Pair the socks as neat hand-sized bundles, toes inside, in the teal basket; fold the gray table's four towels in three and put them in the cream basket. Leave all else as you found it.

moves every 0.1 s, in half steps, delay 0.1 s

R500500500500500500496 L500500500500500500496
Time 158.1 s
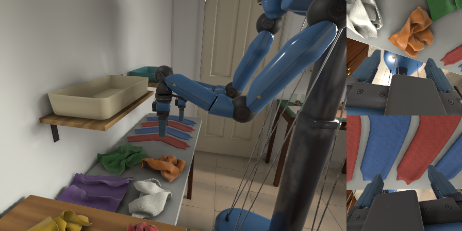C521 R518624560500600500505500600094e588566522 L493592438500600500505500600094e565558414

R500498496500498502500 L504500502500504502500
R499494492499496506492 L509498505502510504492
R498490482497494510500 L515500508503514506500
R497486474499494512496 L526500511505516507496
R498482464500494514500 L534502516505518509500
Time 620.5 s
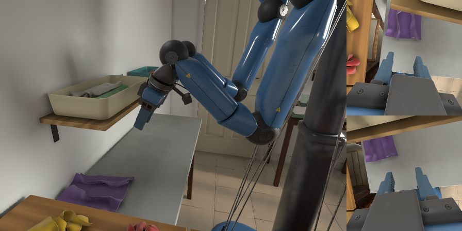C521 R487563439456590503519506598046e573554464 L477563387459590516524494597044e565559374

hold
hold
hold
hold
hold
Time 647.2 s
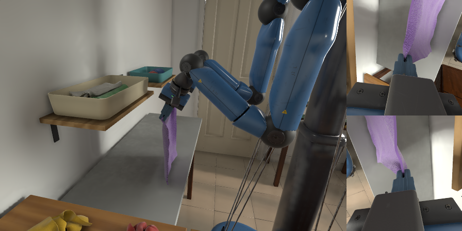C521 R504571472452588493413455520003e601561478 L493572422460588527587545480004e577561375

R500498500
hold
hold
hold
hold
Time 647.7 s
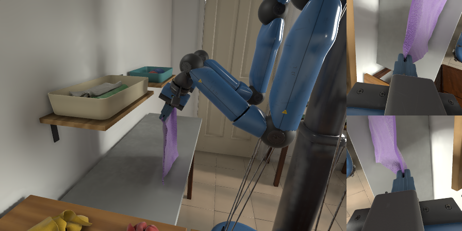C521 R504571472452588493413454520003e600561478 L493571422460588527587545480004e577561375

hold
hold
hold
hold
hold
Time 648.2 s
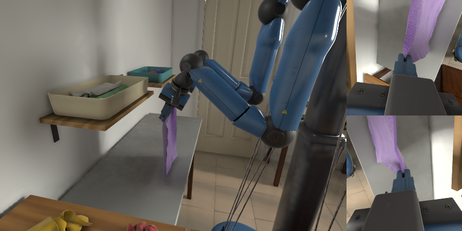C521 R504571472452588493413454520003e600561478 L493571422460588527587545480004e577561375

hold
hold
hold
hold
hold
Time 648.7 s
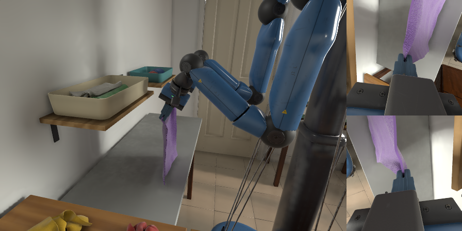C521 R504571472452588493413454520003e600561478 L493571422460588527587545480004e577561375

hold
hold
hold
hold
hold
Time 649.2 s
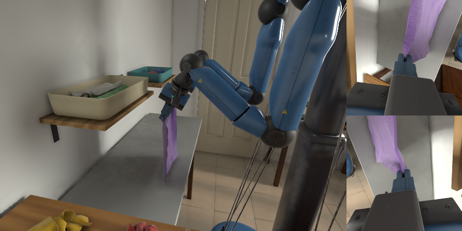C521 R504571472452588493413454520003e600561478 L493571422460588527587545480004e577561375

hold
hold
R502500500 L502500500
R508498499500498498500 L508500497500500498500
R518498498 L517498494
R532498496500500496500 L529498492500500496500
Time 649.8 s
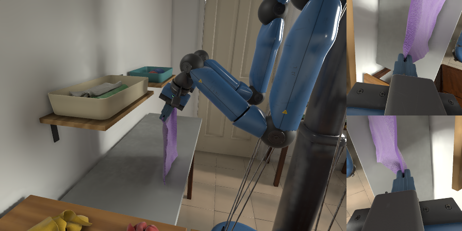C521 R506571472453588493413455520003e602561478 L494571422461588527587545480004e578561374

R543498493499500494500 L541498489499498494500
R547498492499500494500 L547498488499498492500
R549500492499500492500 L549498488499500492500
R547500490497498492500 L547498488499500492500
R545500489497498492500 L545500489497500492500
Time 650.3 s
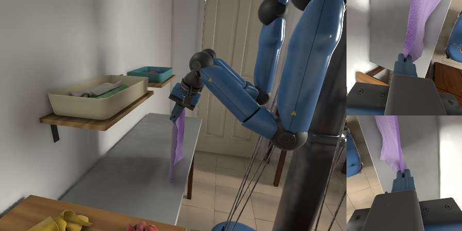C521 R517571470458590492411460520003e610561479 L506571419466590526590540480004e585561371

R547502488499500492500 L547502490497500492500
R547502488499500490500 L547502490499500490500
R549502490499500490500 L549504488499500490500
R547506490497500490500 L547506488497500490500
R545516489497498490500 L545514489497500490500
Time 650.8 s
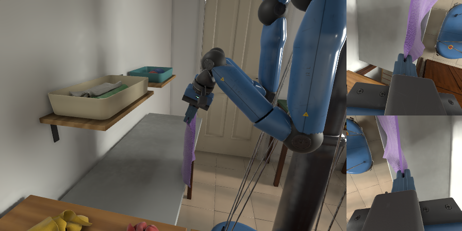C521 R531572467466593490407468521003e618560480 L520572415473593524592532479004e592560366

R543524489497498488500 L543524491499500488500
R530526494499500490500 L530528494499500490500
R514526498 L514526496499500494500
R506524499500500496500 L506524497500500496500
R502518500 L502518500
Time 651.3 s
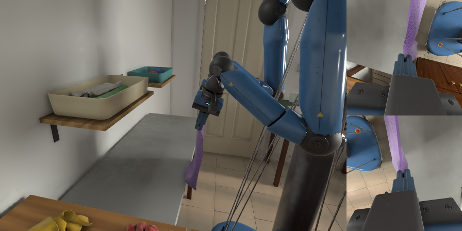C521 R538578465472595489406475521003e625559481 L527578414480595523594525478004e598559362

R500508500 L500508500
L502502500
R502500500
hold
hold
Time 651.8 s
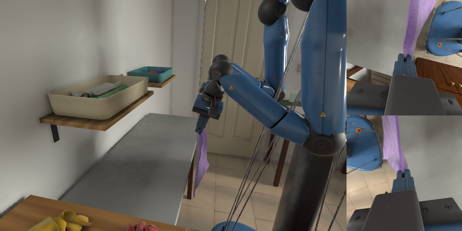C521 R539580465473595489405475521003e626558481 L527580414480595523594525478004e599558361

hold
hold
hold
hold
hold
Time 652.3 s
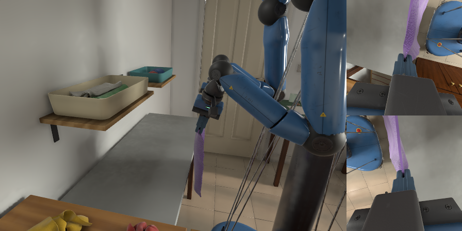C521 R538580465473596489405475521003e626558481 L527580414480595523594525478004e599558361

hold
hold
hold
hold
R490498501500500504500 L490498501500500502500
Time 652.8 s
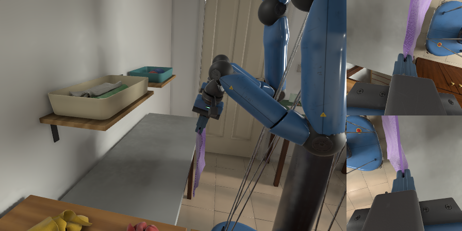C521 R539580465473596489405475521003e626558481 L527580414480595523594525478004e599558361

R478498505501500508500 L478498505501500506500
R465498508501500510500 L465498508501498510500
R455496511503500512500 L455496510504498514500
R449494512504500514500 L449494512504500514500
R449496510504500514500 L449496512504500514500
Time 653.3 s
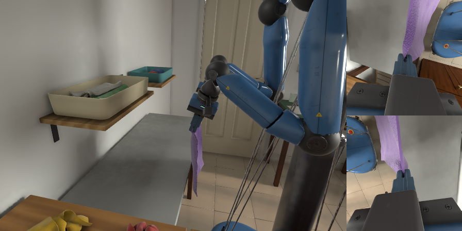C521 R530579467465593490408467520003e622559480 L518580416472593524592533479004e595559364

R449500510504500514500 L449500512504500514500
R451504512504500514500 L451504510504500514500
R451506512502500514500 L451506510504500514500
R451510512502500514500 L451510512504500514500
R451514512503500512500 L451514512501500512500
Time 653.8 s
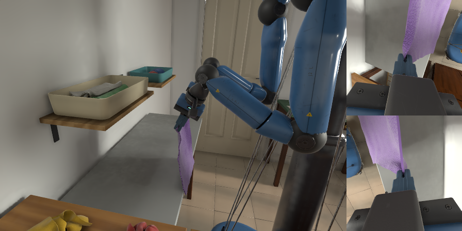C521 R514581471453588492413455519003e616560479 L503581419460588527587545480004e591560368

R455516510503502510500 L455516510501500510500
R459520509501500508500 L459520509
R463524509501500506500 L463524509503500506500
R465530510500500504500 L465530508501500506500
R465532508500500504500 L465532508501498506500
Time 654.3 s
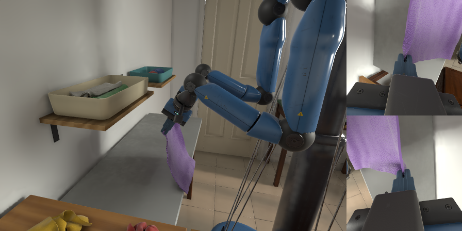C521 R503588473448585494416449519003e610561478 L491588422455585528584551481004e586561371

R467534508502500504500 L465534508
R467536508502500504500 L466536506500500504500
R467536508 L466536506
R467536508 L467536508
R467534508500500502500 L467534508
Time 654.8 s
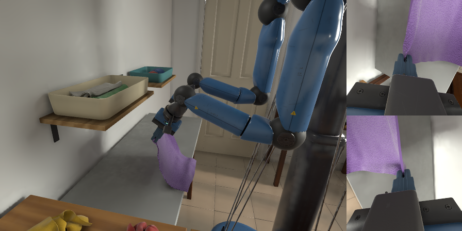C521 R494597475446584495417448518003e604561478 L483597424453584528583553481004e580561373

R465534508 L466534506
R465534506 L467534508
R467534508 L465534508
R467532508 L465532508
R467534508 L469532508
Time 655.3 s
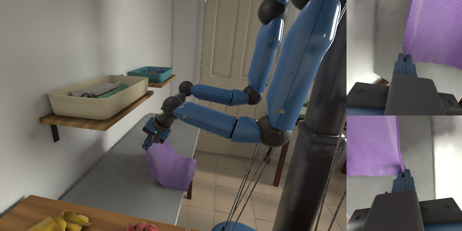C521 R485607478446584495417447518003e595561479 L473607426453584528583553481004e572561377

R469532508 L468532506
R471530508 L468532506
R471532508 L470532506
R468534506 L469534508
R466534506 L467534508
